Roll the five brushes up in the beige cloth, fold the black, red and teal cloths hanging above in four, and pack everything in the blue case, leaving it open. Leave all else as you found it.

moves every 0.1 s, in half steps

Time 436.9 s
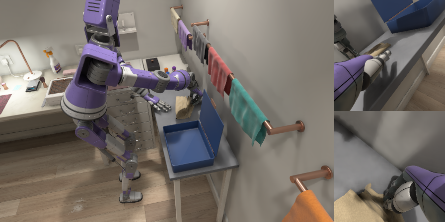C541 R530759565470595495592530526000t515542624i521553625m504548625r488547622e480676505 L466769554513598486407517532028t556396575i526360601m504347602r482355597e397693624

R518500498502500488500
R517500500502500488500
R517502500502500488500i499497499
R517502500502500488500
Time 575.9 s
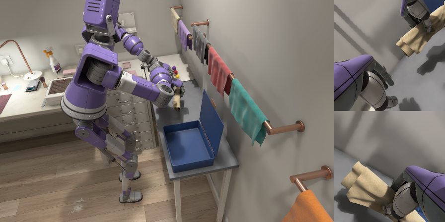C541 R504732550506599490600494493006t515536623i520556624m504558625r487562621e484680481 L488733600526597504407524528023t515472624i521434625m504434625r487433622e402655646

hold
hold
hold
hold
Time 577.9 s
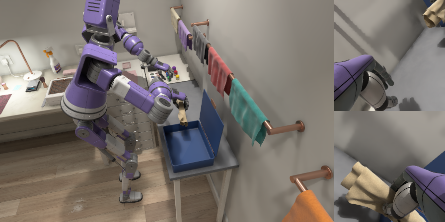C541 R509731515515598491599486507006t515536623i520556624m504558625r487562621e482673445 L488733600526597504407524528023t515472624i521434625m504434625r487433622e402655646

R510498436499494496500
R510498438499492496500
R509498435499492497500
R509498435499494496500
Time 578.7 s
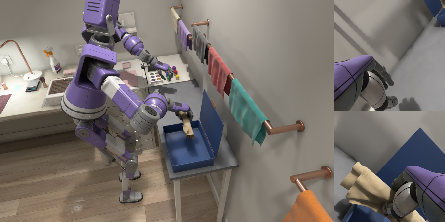C541 R513730490521597492597480516006t515536623i520556624m504558625r487562621e469661419 L488733600526597504407524528023t515472624i521434625m504434625r487433622e402655646

R508498437499494496500
R508498441499494496500
R506500447499494497500
R507498456
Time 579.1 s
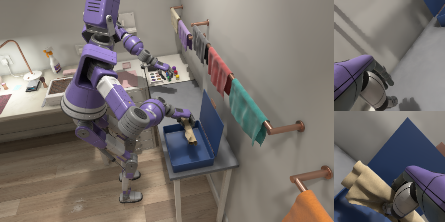C541 R514730477524597493595478521005t515537623i520555624m504557625r487562621e460656410 L488733600526597504407524528023t515472624i521434625m504434625r487433622e402655646

R506498466501496498500
R504498478
R501500485
hold
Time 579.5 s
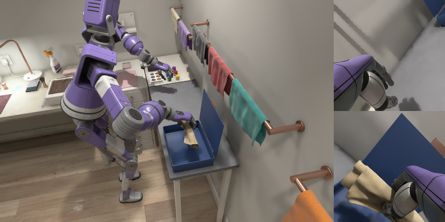C541 R515730473525597494595477522005t515536623i520555624m504557625r487562621e456654407 L488733600526597504407524528023t515472624i521434625m504434625r487433622e402655646

hold
hold
hold
hold
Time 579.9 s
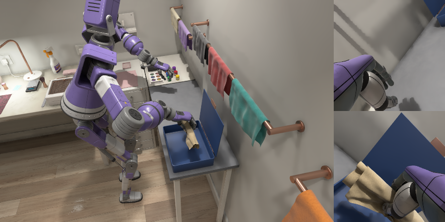C541 R515730473525597494595477522005t515536623i520555624m504557625r487562621e456654407 L488733600526597504407524528023t515472624i521434625m504434625r487433622e402655646

hold
hold
hold
hold
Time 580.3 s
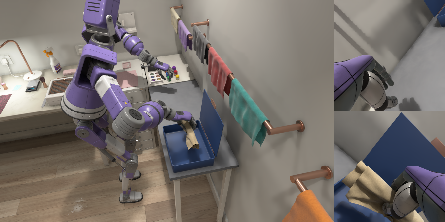C541 R515730473525597494595477522005t515536623i520555624m504557625r487562621e456654407 L488733600526597504407524528023t515472624i521434625m504434625r487433622e402655646

hold
hold
hold
hold
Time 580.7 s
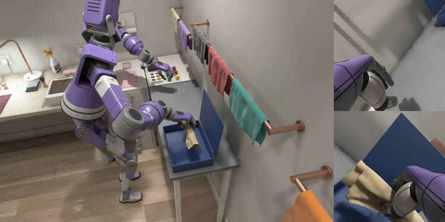C541 R515730473525597494595477522005t515536623i520555624m504557625r487562621e456654407 L488733600526597504407524528023t515472624i521434625m504434625r487433622e402655646

hold
hold
hold
hold
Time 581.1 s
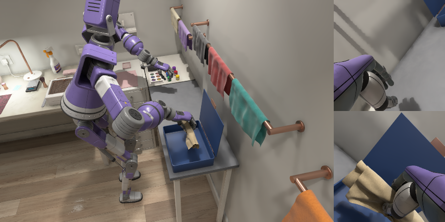C541 R515730473525597494595477522005t515536623i520555624m504557625r487562621e456654407 L488733600526597504407524528023t515472624i521434625m504434625r487433622e402655646

hold
hold
hold
hold
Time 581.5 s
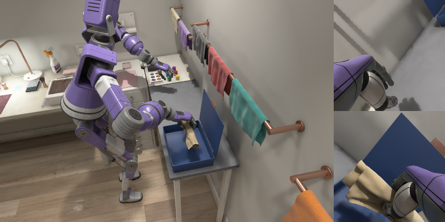C541 R515730473525597494595477522005t515536623i520555624m504557625r487562621e456654407 L488733600526597504407524528023t515472624i521434625m504434625r487433622e402655646

hold
hold
hold
hold
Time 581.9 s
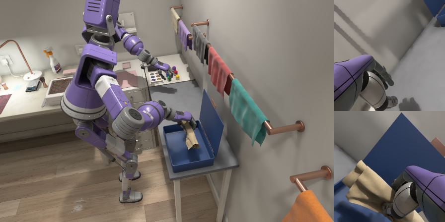C541 R515730473525597494595477522005t515536623i520555624m504557625r487562621e456654407 L488733600526597504407524528023t515472624i521434625m504434625r487433622e402655646

hold
hold
hold
hold
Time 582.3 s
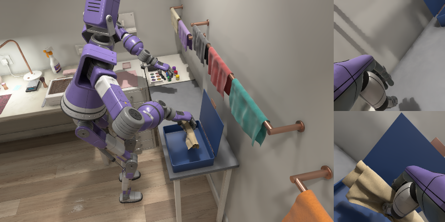C541 R515730473525597494595477522005t515536623i520555624m504557625r487562621e456654407 L488733600526597504407524528023t515472624i521434625m504434625r487433622e402655646

hold
hold
hold
hold
R504502499499500497500
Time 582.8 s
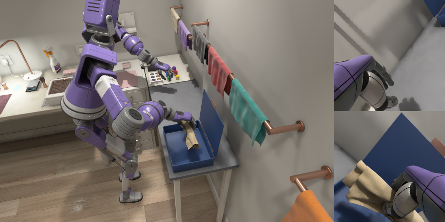C541 R515730473525597494595477522005t515536623i520555624m504557625r487562621e456654407 L488733600526597504407524528023t515472624i521434625m504434625r487433622e402655646

R509506499
R518512498501500496500
R525516496502500494500
R532520494501500492500
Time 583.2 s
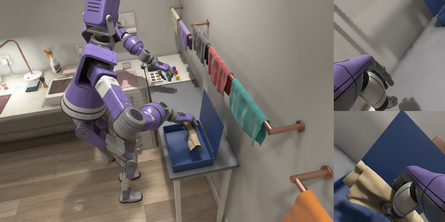C541 R518732472528596494594474522005t515536623i520555624m504557625r487562621e457655408 L488733600526597504407524528023t515472624i521434625m504434625r487433622e402655646

R534522495501500492500
R533526497501500492500
R530526498e518512515
R526528499501500496500e518512515
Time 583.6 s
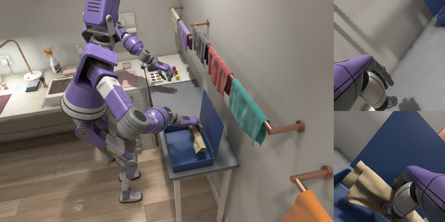C541 R525737471532594494593470522005t515536623i520555624m504557625r487562621e460658411 L488733600526597504407524528023t515472624i521434625m504434625r487433622e402655646

R522528499
R515530501
R512526502
R508528503
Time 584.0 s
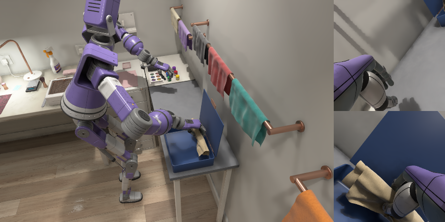C541 R529743472533594495592469522005t515536623i520555624m504557625r487562621e462662414 L488733600526597504407524528023t515472624i521434625m504434625r487433622e402655646

R506526502
R502524501
R498520499
R494518498
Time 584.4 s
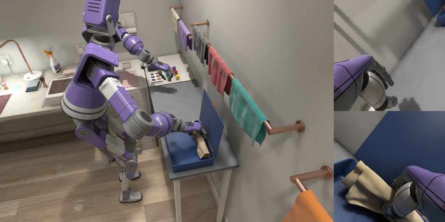C541 R529748472533594495592469522005t515536623i520555624m504557625r487562621e463664415 L488733600526597504407524528023t515472624i521434625m504434625r487433622e402655646

R492516499
R490516498
R488514498
R486512497
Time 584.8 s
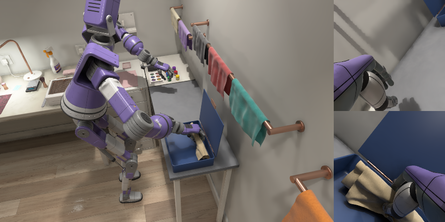C541 R528751471533594495592468522005t515536623i520555624m504557625r487562621e462666416 L488733600526597504407524528023t515472624i521434625m504434625r487433622e402655646

R486514497
R486512497
R486512497
R486510497
